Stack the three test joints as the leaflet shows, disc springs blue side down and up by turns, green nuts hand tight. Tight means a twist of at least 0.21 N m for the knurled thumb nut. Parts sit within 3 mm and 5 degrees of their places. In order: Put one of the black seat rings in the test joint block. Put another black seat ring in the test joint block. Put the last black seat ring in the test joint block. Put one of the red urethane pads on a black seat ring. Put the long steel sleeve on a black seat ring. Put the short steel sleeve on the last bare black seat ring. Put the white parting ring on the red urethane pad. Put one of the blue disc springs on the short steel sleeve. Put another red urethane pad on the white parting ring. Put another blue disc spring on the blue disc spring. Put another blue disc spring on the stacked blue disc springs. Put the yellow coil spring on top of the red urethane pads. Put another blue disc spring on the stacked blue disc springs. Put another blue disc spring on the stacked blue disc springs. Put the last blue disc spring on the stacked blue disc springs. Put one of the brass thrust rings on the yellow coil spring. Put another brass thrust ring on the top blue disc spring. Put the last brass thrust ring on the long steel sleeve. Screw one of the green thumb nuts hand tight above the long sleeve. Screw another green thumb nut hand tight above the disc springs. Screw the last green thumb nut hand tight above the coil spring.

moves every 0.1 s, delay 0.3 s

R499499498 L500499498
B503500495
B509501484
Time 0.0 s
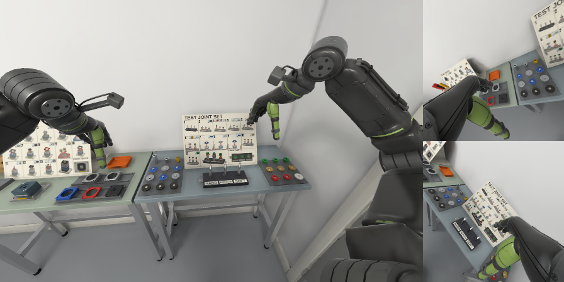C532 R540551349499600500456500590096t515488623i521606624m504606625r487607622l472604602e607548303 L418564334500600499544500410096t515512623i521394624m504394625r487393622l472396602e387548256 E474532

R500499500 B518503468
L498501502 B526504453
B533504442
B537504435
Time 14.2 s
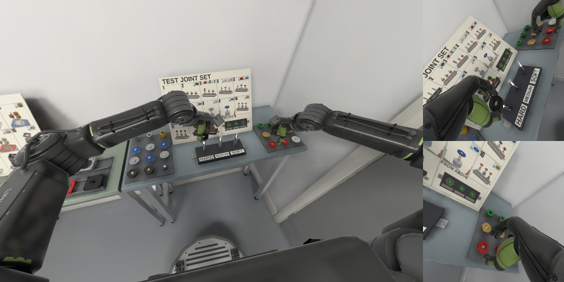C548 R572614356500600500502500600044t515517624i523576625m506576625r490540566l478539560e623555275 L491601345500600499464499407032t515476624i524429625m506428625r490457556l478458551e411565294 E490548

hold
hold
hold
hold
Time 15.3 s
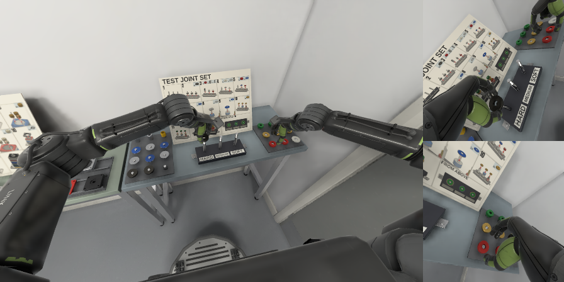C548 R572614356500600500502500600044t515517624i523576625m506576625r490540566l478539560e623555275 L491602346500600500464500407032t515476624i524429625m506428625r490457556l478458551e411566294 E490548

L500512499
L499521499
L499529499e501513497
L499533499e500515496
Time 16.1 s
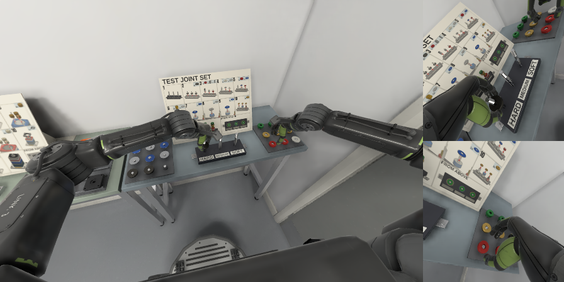C548 R572614356500600500502500600044t515517624i523576625m506576625r490540566l478539560e623555275 L491618346499600500464500407032t515476624i524429625m506428625r490457556l478458551e411574292 E490548

hold
hold
L499499499t499490498i499505499m501505498
Lt500497500i500502500m500502500
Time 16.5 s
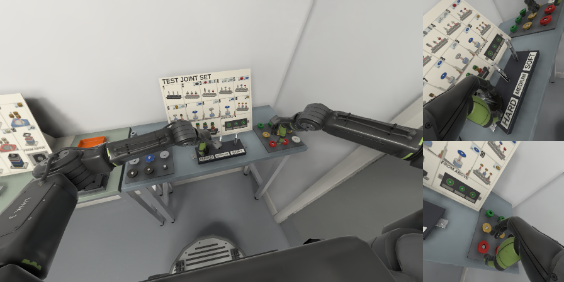C548 R572614356500600500502500600044t515517624i523576625m506576625r490540566l478539560e623555275 L491623346500600500464500407032t515476624i524429625m506428625r490457556l478458551e411576291 E490548

Lt500501500i500499500m500499500
L499496499t501503500i500497500m499497500
L499485499t500505500i500495500m500495500
L499472499t500509500i500492500m500492500r500502504l500502504
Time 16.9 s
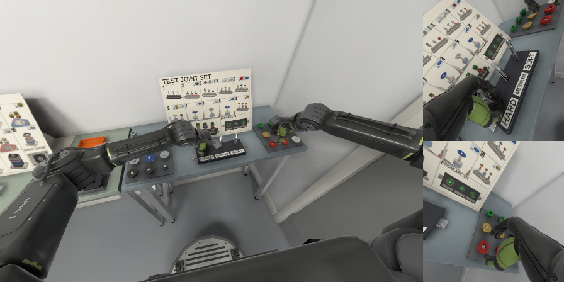C548 R572614356500600500502500600044t515517624i523576625m506576625r490540566l478539560e623555275 L491623346500600500464500407034t515477625i524428626m506427626r490457556l478458551e411576291 E490548

L500461499t500507500i500495500m501495500r500501503l500501503
L499455498500499500500r500502507l501502506
L494454496500494500500m500501500r500501504e497473505
L486459493500489500500r500500504l500500503e494476502
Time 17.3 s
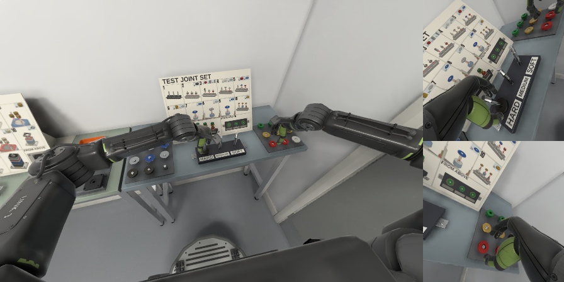C548 R572614356500600500502500600044t515517624i523576625m506576625r490540566l478539560e623555275 L491613346500600500464500407049t515484624i524421626m506420626r490458559l478460553e411571293 E490548

L471478488500487500500r500500502l500500502e482488493
L459498483499487500500r500500502l500500502
L453510480499487500500
L453513480500487500500r500500502
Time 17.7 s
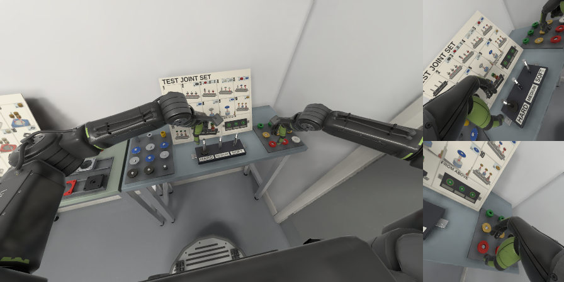C548 R572614356500600500502500600044t515517624i523576625m506576625r490540566l478539560e623555275 L484598343500600501477501403050t515486624i524421626m506421626r490459563l478460558e407563293 E490548

L453514480500486500500r500501501
L454514480500486500500r500501501
L454515480499487500500
L454515480499487500500e472502467
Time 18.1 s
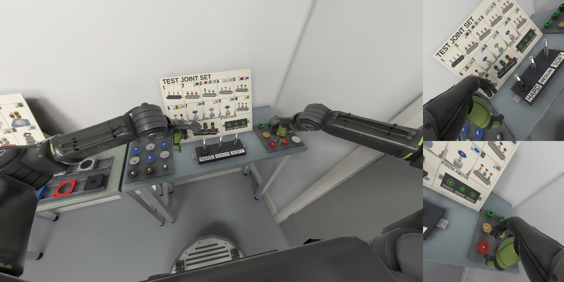C548 R572614356500600500502500600044t515517624i523576625m506576625r490540566l478539560e624555275 L464603335500600501497501400050t515486624i524421626m506421626r490459566l478461559e393567282 E490548

L454515480500486500500e474500466
L457516481500487500500e477501466
L467522485
L479527491500498501500
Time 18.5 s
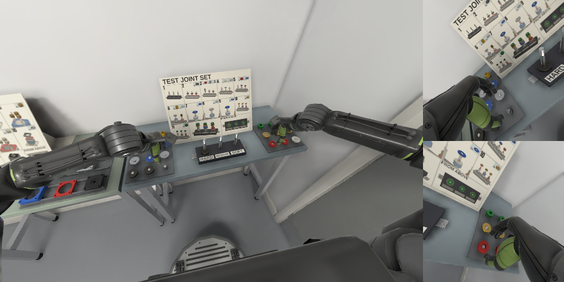C548 R572614356500600500502500600044t515517624i523576625m506576625r490540566l478539560e624555275 L445610327500600501517501402050t515486624i524421626m506421626r490460566l478461559e380568267 E490548

L490528495
L497525498500500500500
L499516499
L500508499
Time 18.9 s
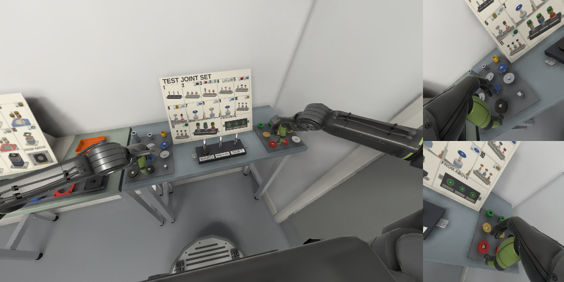C548 R572614356500600500502500600044t515517624i523576625m506576625r490540566l478539560e624555275 L435620323500600500524500403050t515486624i524421626m506421626r490460566l478461559e375571258 E490548

hold
hold
hold
hold
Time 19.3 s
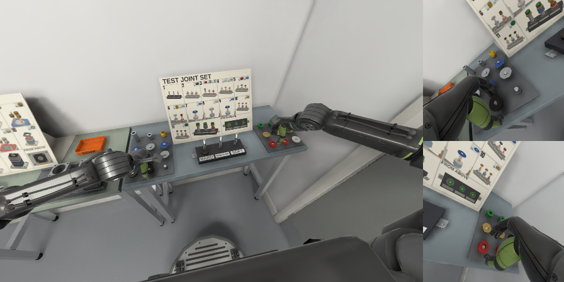C548 R572614356500600500502500600044t515517624i523576625m506576625r490540566l478539560e624555275 L434626322500600500524500403050t515486624i524421626m506421626r490460566l478461559e375573257 E490548

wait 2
L500500500t500495500i500505500m500505500
hold
Lt500495500i500506500m500506500
L500499499t500496500i500506500m500506500
Lt500496500i500506500m500506500
Lt500496500i500506500m500501500
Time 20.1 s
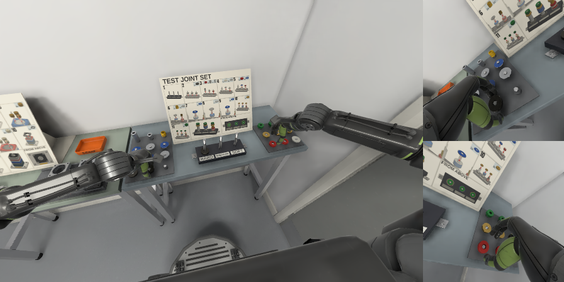C548 R572614356500600500502500600044t515517624i523576625m506576625r490540566l478539560e624555275 L435626323500600500524500403042t515482624i524425626m506425626r490460566l478461559e375573257 E490548

Lt500496500i500501500
Lt500498499i499503499m500504498
Lt501493499i499505499m500507498r500500499l501500499
Lt501489497i499508498m500509497r500500497l501500497
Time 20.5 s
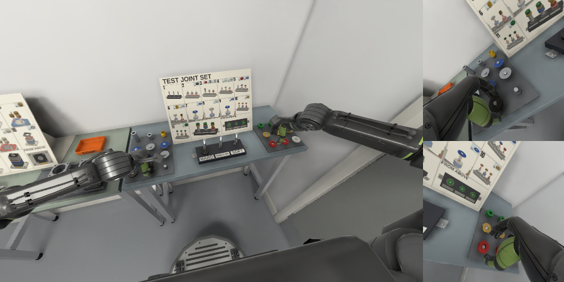C548 R572614356500600500502500600044t515517624i523576625m506576625r490540566l478539560e624555275 L435626323500600500524500403035t515478625i524430626m506427626r490460566l478461559e375573257 E490548

Lt501487497i499509498m500509497
L500497498r500500497
L500488498r500500497l500500498
L500476498l500500498
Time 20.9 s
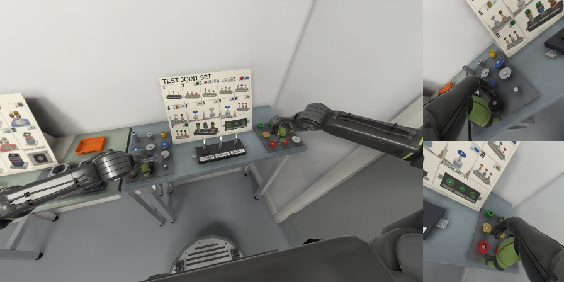C548 R572614356500600500502500600044t515517624i523576625m506576625r490540566l478539560e624555275 L435626323500600500524500403032t515477624i524430626m506429625r490460563l479461557e375573257 E490548

L501463499r500500497l500499498e499483506
L505455501e502481512
L518459507500501500500t500487497m500508498r500499497l500499498e511487525
L533470511499503500500e520492537
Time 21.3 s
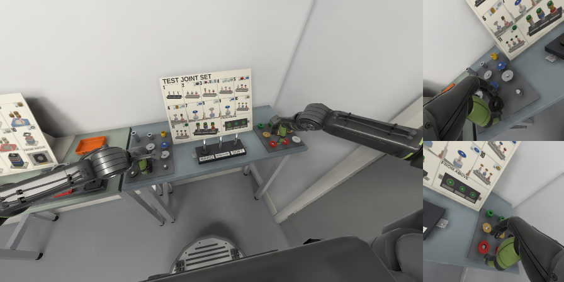C548 R572614356500600500502500600044t515517624i523576625m506576625r490540566l478539560e624555275 L435617323500600500524500403032t515477624i524431625m506429625r490460561l479460555e375570258 E490548

L544481515500507500500e527496541
L549489516500511501500t501486497m500507498r500499498l500499498e530500539
L550493516500512500500e533501536
L550493516500512500500e535498534
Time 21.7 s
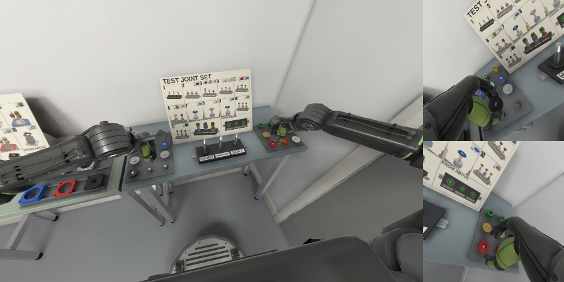C548 R572614356501600500502500600044t515517624i523576625m506576625r490540566l478539560e624555275 L448603327500600500519500402032t515478624i524431625m506430625r490459558l479459553e382566272 E490548

L550493516501512500500r499498499e537498531
L550493517501512500500e538498528
L550494517500512499500e539497525
L550494516500513499500e539495522
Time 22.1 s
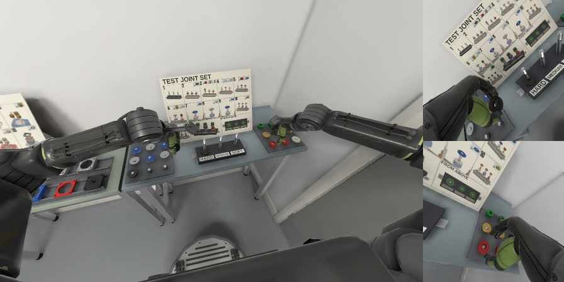C548 R572614356500600500502500600044t515517624i523576625m506576625r490540566l478539560e624555275 L470601335499600500500500400032t515478624i524431625m506430625r490458556l478458551e398565286 E490548

L550494516501513499500e539495519
L550494516501512499500
L550493517501512499500
L550493517501512500500
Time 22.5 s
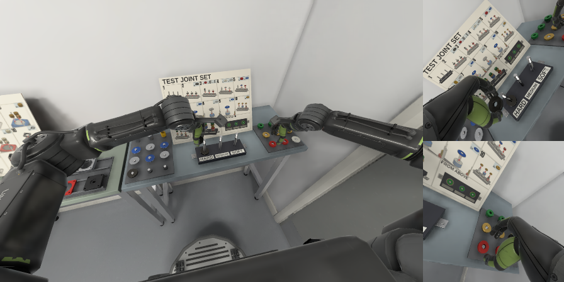C548 R572614356500600500502500600044t515517624i523576625m506576625r490540566l478539560e623555275 L492599342500600499482499402032t515478624i524431625m506430625r490457556l478458551e415563296 E490548

L549494516501509500500e546490510
L547496515501505499500e546481508
L537505512501502499500e535479504
L524513508e524489501
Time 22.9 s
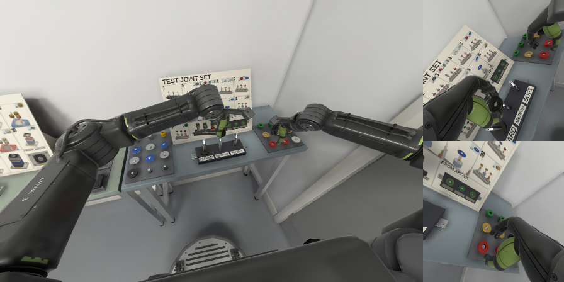C548 R572614356501600500502500600044t515517624i523576625m506576625r490540566l478539560e623555275 L514597350499600499466499406032t515478624i524431625m506430625r490457556l478458551e434560301 E490548

L510513504
L502508501
hold
hold
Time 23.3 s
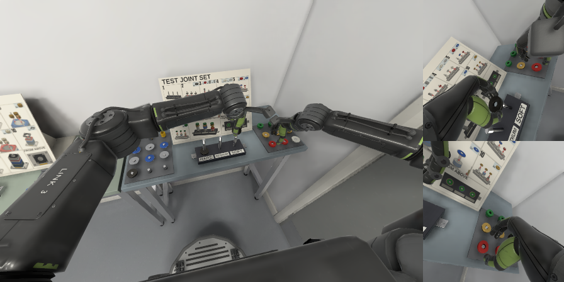C548 R572614356500600500502500600044t515517624i523576625m506576625r490540566l478539560e623555275 L526601354499600500464499407032t515478624i524431625m506430625r490457556l478458551e445555302 E490548

hold
hold
hold
hold
L499500501
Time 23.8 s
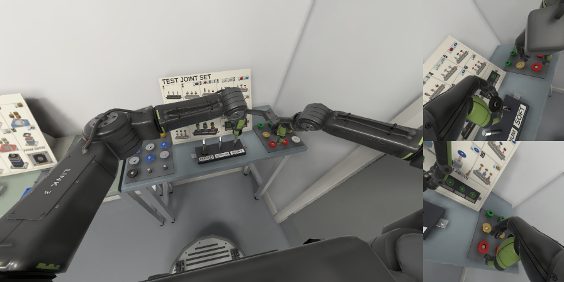C548 R572614356500600500502500600044t515517624i523576625m506576625r490540566l478539560e623555275 L526602354500600500464500407032t515478624i524431625m506430625r490457556l478458551e445556302 E490548

L499502503
L499502502
L499501500
L499502499
L499505498
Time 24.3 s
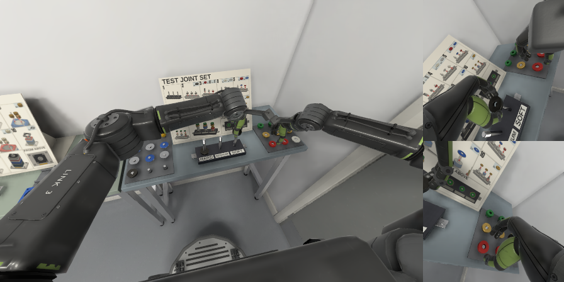C548 R572614356500600500502500600044t515517624i523576625m506576625r490540566l478539560e623555275 L526603355500600500464500407032t515478624i524431625m506430625r490457556l478458551e446557302 E490548

L499512499
L499520499
L499528499
L499533499
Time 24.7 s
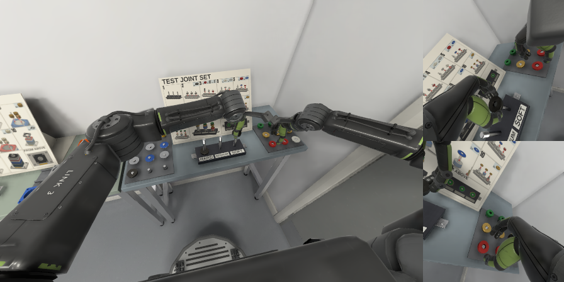C548 R572614356500600500502500600044t515517624i523576625m506576625r490540566l478539560e623555275 L526606355500600500464500407032t515478624i524431625m506430625r490457556l478458551e446559302 E490548

L499531499
L500524499t499486497
L499513499
hold
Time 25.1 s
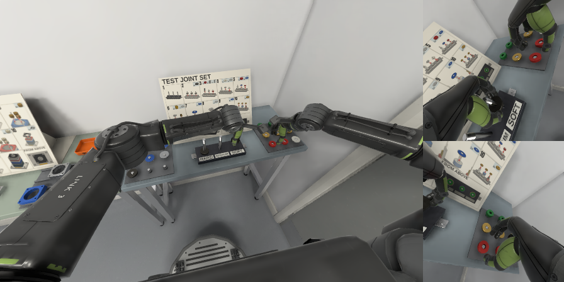C548 R572614356500600500502500600044t515517624i523576625m506576625r490540566l478539560e623555275 L526620355500600500464500407032t515478624i524431625m506430625r490457556l478458551e446566301 E490548

hold
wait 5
Lt500493499i500503499m500503499
L499499499t500499500i500501500m500501500
Lt500502500i500498500m500498500
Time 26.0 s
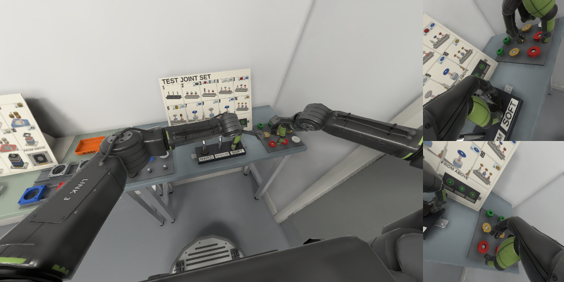C548 R572614356500600500502500600044t515517624i523576625m506576625r490540566l478539560e623555275 L526624355500600500464500407032t515478624i524431625m506430625r490457556l478458551e447568300 E490548

L499496499t500504500i500496500m500496500e502495501
L499484499t500508500i500489500m500491500r500501502l500501501e500489502
L499471499r501503503l501503503e500484503
L499459499t500504500i500494500m500495500r500501505l501502505e499479503
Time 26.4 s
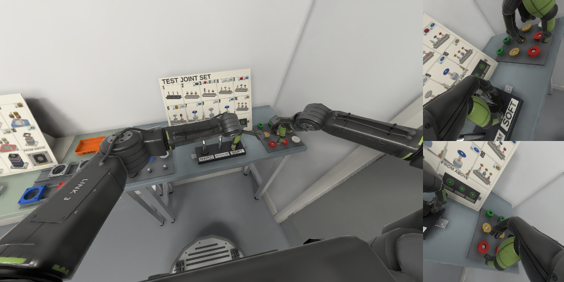C548 R572614356500600500502500600044t515517624i523576625m506576625r490540566l478539560e623555275 L526623355500600500464500407037t515480624i524429625m506428625r490457556l478458551e447568301 E490548

L498452498m500499500r500501503e498474503
L492453496t500499500r499499505l500500502
L483460493500498500500r500501505l500500502
L467476488500494500500
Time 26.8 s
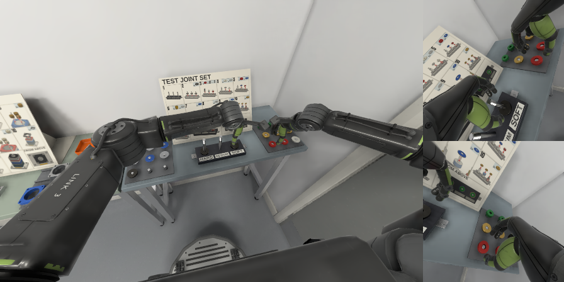C548 R572614356500600500502500600044t515517624i523576625m506576625r490540566l478539560e623555275 L525608355500600500464500407051t515487624i524420625m506420626r490459560l479461555e445559302 E490548

L454492483500491500500r500501503l500500502
L448500482499489500500
L448503481499489500500l501500502e458499491
L448503481499489500500
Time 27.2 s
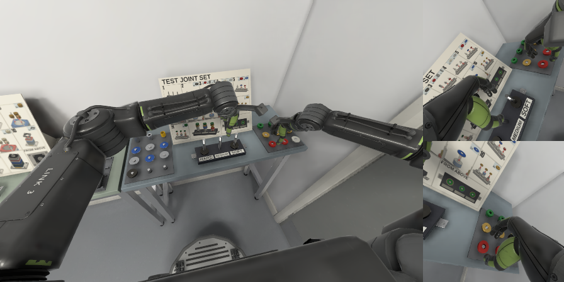C548 R572614356500600500502500600044t515517624i523576625m506576625r490540566l478539560e623555275 L513597351500600501472501404050t515486624i524420625m506420626r490460565l478461557e432554302 E490548

L448502481500489500500
L449503482500489500500
L449505482499489500500
L449508481499489500500e463502478
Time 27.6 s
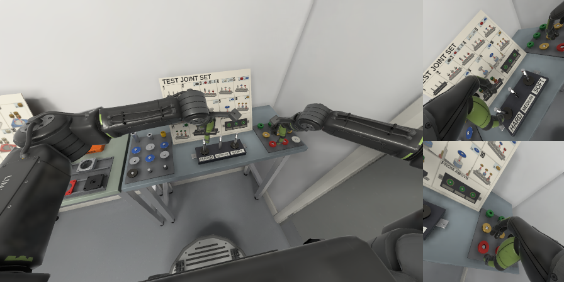C548 R572614356500600500502500600044t515517624i523576625m506576625r490540566l478539560e623555275 L491598343500600501488501401050t515486624i524420625m506420626r490460566l479461559e413555296 E490548

L449510481499489501500e464502476
L449511482499489501500e465505473
L449512482499489500500e467506470
L450511482500489500500e467503467
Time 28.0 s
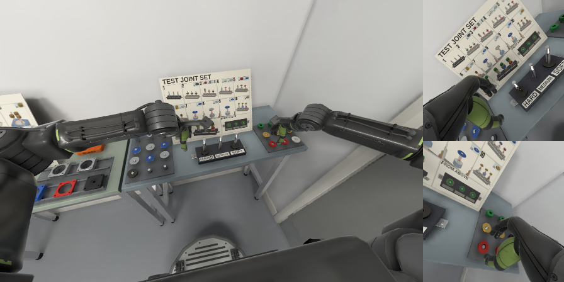C548 R572614356500600500502500600044t515517624i523576625m506576625r490540566l478539560e624555275 L469601336500600501504501400050t515486624i524420625m506420626r490460566l479461559e396556287 E490548

L450512482500489500500
L450511482500489500500
L450511483500489501500
L450511483499492501500
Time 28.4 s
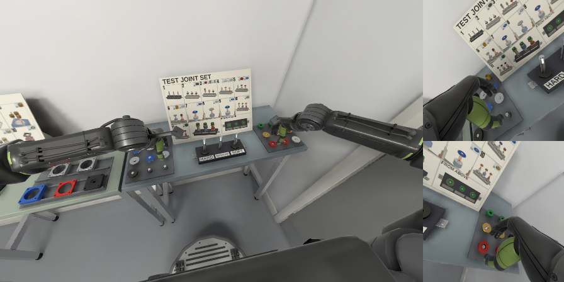C548 R572614356500600500502500600044t515517624i523576625m506576625r490540566l478539560e624555275 L448606328500600501521500402050t515486624i524420625m506420626r490460566l479461559e382558272 E490548

L452513483499496500500
L461519486e483498460
L474526490
L487527495
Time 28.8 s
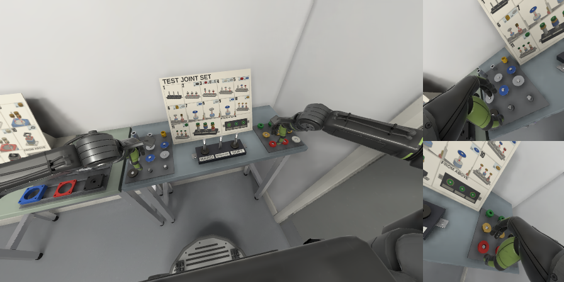C548 R572614356500600500502500600044t515517624i523576625m506576625r490540566l478539560e624555275 L426612321500600500532500405050t515486624i524420625m506420626r490460566l479461559e371559254 E490548

L496525498
L500517499
L501508499
L500502499
